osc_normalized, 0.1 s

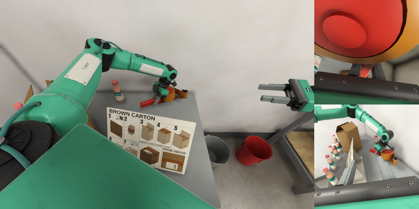R 614 -116 420, -20 96 -21, 98 20 0, 50. L 588 340 128, -45 22 -87, -60 -79 11, 22. Base. Head 31 50. Camera 124 40 759, 55 33 -77, 51 -86 0

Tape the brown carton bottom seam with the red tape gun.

[0.000, 0.000, 0.000, 0.000, 0.000, 0.000, 0.08, 0.001, -0.124, 0.113, -0.058, 0.026, 0.065, 1.00, 0.000, 0.000, 0.000, 0.000, 0.000]
